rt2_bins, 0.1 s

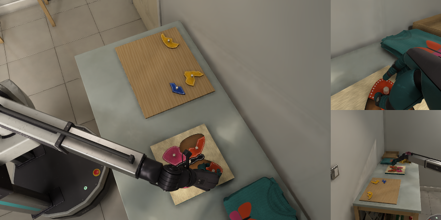R 678 -613 53, 57 30 -77, 48 -88 1, 11, tips 16 27 121, 16 71 122, 7 35 83, -9 30 74, -18 31 66. Camera 423 -742 1037, 21 41 -89, 86 -52 -3

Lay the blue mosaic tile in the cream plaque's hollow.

0 131 143 131 128 128 130 217 128 128 128 128 128 128 128 128 129 128 128 129 128 128 128
